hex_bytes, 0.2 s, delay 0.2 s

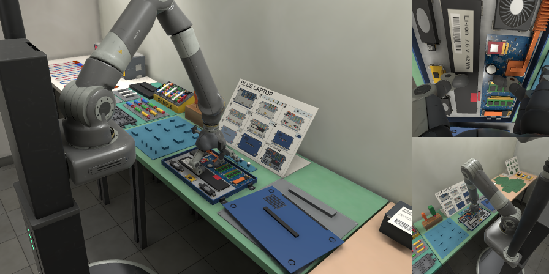R 48 722 1084, 2 100 1, 77 -2 64, 48, tips 0 -36 155, 30 125 156, 0 36 163, -30 125 157. Base. Camera 737, 2 47 88, 100 -5 0

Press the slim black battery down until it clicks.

80681C6BB800800800A00800800800800800800800800800800800800800800800
